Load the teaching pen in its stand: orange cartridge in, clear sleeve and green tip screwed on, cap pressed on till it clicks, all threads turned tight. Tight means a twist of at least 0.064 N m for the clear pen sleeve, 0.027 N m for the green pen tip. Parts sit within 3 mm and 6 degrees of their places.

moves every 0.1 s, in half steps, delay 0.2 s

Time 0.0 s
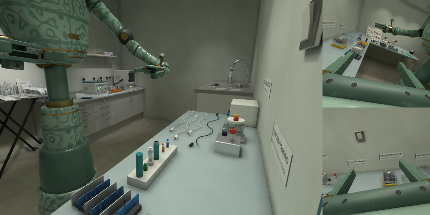C513 R434494349592507460461490408110e318469391 L480509472456507410410487543110e448458523

hold
B502499499
B506497498
B511495495
B517492493
R503502497 B522490491
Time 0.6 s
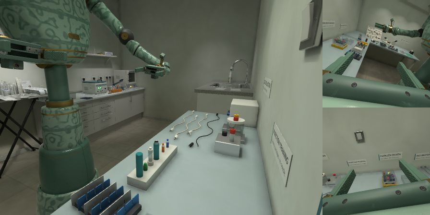C513 R434493347591507460461489409110e319469389 L481508469456507411411487543110e450458521

B525488490
B528486488
B529486488
B530486488
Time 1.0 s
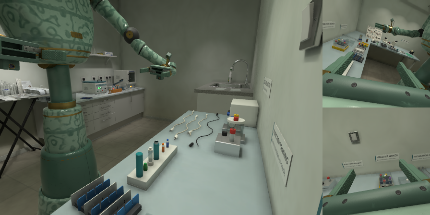C513 R440494334590507456457490410110e325469382 L491509455452507412412487546110e461458509

B528486488
B526487489
L498498501 B523489491
B519491493
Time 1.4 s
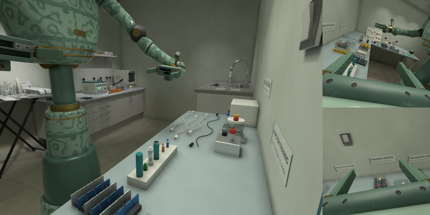C513 R444494323588507454455490412110e331469374 L499509442450507414414487549110e471458496

B513494494
B507497496
hold
hold
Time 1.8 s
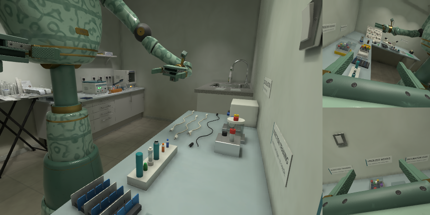C513 R446494316587507452453490412110e334469369 L503509434448507415415487551110e477458489

hold
hold
hold
R511500521500484509460 L517512494508504480460
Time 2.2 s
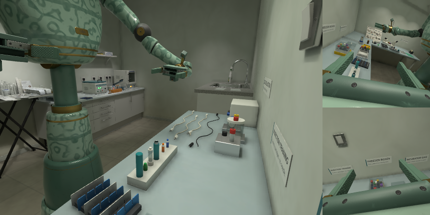C513 R445494317588507452453490412110e334469370 L503509435448507415415487551110e476458489

R523498545500468518460 L529526492518508460460
R532498562499454525460 L532534497523522439460
R538498579500442531460 L528540502525536425460
R541498589500434536462 L528536506520546420466
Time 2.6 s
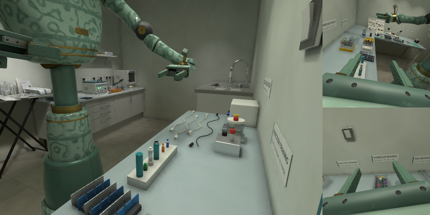C513 R451494328595521477480484403055e333468366 L509514434446537424421510561049e478456488

R539500595499430538500 L525532510517552422500
R536500598498426541500 L521522510513556424500
R533500596498426541500 L514512511511558425500
R525498586499432538500 L512504514510560427500
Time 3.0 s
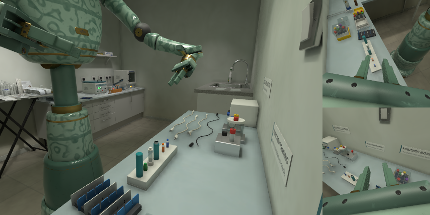C513 R459494346588544520529485406032e340462347 L513520435452571448460535585030e475460487

R521496577499440534500 L513498516510562432500
R517494561498452528500 L516496514515568436500
R512496541499464521500 L521498510518572442500
R504498521501480511500 L521498503521574449500
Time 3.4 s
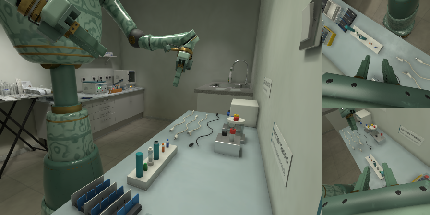C513 R464494363558563552569496428032e360456332 L516520439478594474524531592030e468466491

R501498506 L521496498525576452500
L519492493526578453500
L514490488527580457500
L511490486529582460500
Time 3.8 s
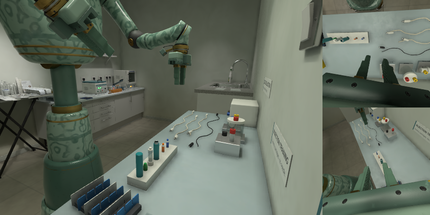C513 R465493365550565557575500434032e365456331 L521520438508600495577497564030e468466493

L506490481530582462500
L500490478531582464500
L494490474535582467500
L486490471536582469500
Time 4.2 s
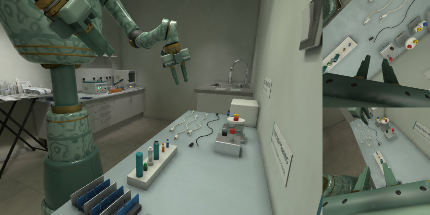C513 R465493365550565557575500434032e366456331 L522517433537593504593463503030e469465496

L477492469536582469500
L470494468537582470500
L464496469537580472500e520484517
L456498471537582472500e522480518
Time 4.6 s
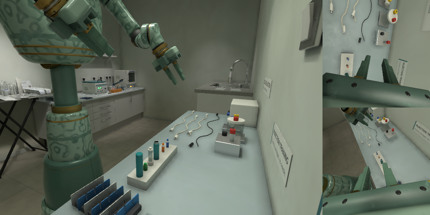C513 R465493365550565557575500434032e365456331 L516515425562579495556452432030e471463499

L447502471537582472500e520482517
L437504473537582472500e519482515
L433506478536580473500e518480513
L428506482534576474500e520478512
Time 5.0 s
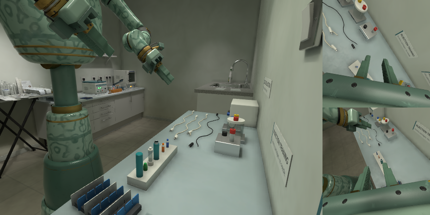C513 R465493365550565557575500434032e365456331 L504516419569568474492471405030e476459503

L429506489531570477500
L441506494525556483500
L456504498517542489500
L477502498508522494500
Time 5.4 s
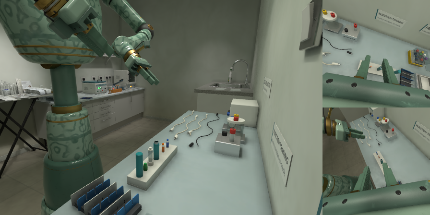C513 R465493365550565557575500434032e365456331 L491517417563564457448494415030e480455505

L493500499
hold
hold
R498502501 L500502500
R498510501e502500490 L500510500e493518508
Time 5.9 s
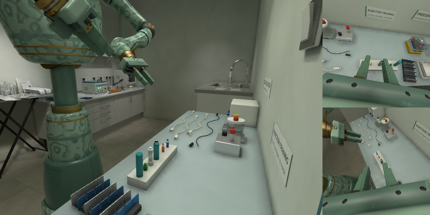C513 R465493365550565557575500434032e365456331 L488517417561564453440498420030e480454505

R500522500e503506483 L498522501e487536513
R500532500e503516483 L498534501500502500500e485548514
R500540500e504522485 L500542500e484554513
R500550500e503528487 L501550502500500500500e484556508
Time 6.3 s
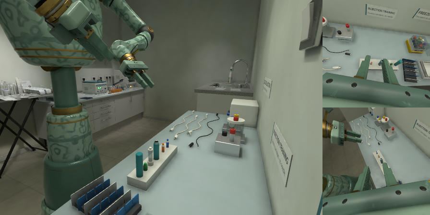C513 R465498365550565557575500434032e366458328 L487522417560564453440498420030e478460507

R500550500e503532492 L499550503e486554507
R500542500e501532493 L498542501e489550505
R500538500e501532493 L500538500e491548505
R498540501e501532493 L500540500e491548505
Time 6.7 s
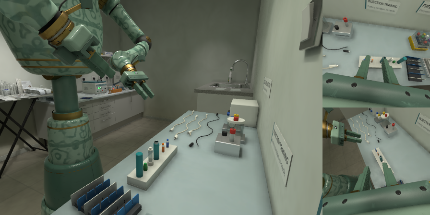C513 R465509365550565557575500434032e366464326 L488533417560564453440498420030e475472508

R498538501e501532493 L500538500e494546505
R500538500e501534493 L498538501e496546504
R500540500e502534495 L498540501e493548504
R500540500e502534495 L500542500e491548505
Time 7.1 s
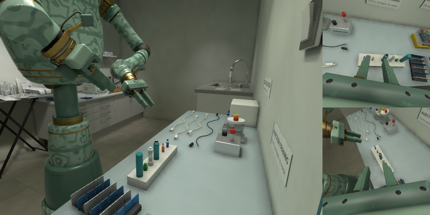C513 R465518365550565557575500434032e367472324 L488542417560564453440498420030e474483509

R500538500e502532495 L500540500e493546504
R498538501e502532495 L498538501e493546504
R500536500e501532493 L498536501e494544505
R500538500e504532494 L500538500e493546504
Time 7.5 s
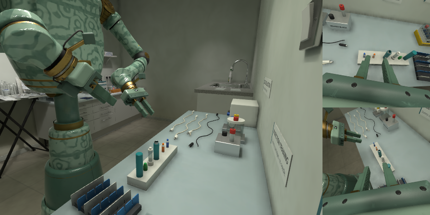C513 R465528365550565557575500434032e367479323 L487552417560564453440498420030e472493510

R500538500e503532492 L500536500e493546504
R500538500e503532492 L498538501e491548505
R500532500e502530490 L500534500e490548507
R498524501e501524488 L500524500e492544506
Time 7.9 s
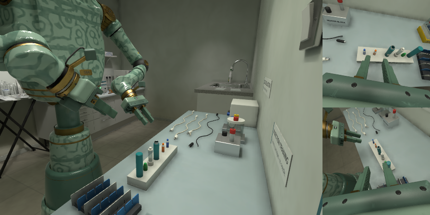C513 R465535365550565557575500434032e368486322 L487559417561564453440498420030e470503511

R498512501e500510491 L500512500e492528506
R500502500 Le491510505
L498500501
hold
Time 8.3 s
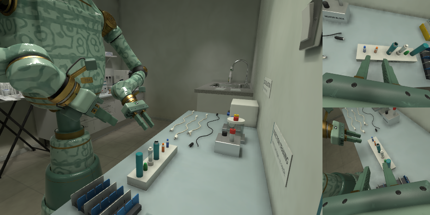C513 R465538365550565557575500434032e368489320 L488562417561564453440498420030e468510512

hold
hold
L513512491502502499500
L526524480
L534532474
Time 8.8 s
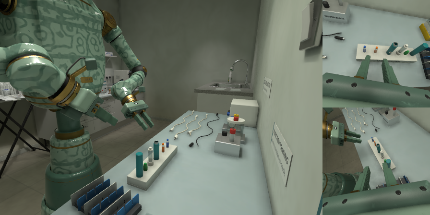C513 R465539365550565557576500434032e368489320 L488563417561564453440498420030e469510512

L537534470500502500500
L532536475
L528536479
L526536480
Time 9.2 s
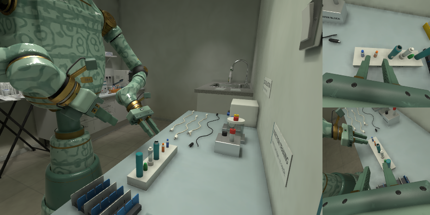C513 R465539365550565557575500434032e368489320 L495570411560564452439499421030e470510504

L526534480
L523530484
L518524486
L510514493
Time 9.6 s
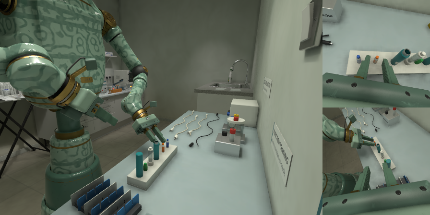C513 R465539365550565557575500434032e368489320 L501578406560564452438499421030e471511497

hold
hold
hold
L500500500500500500479
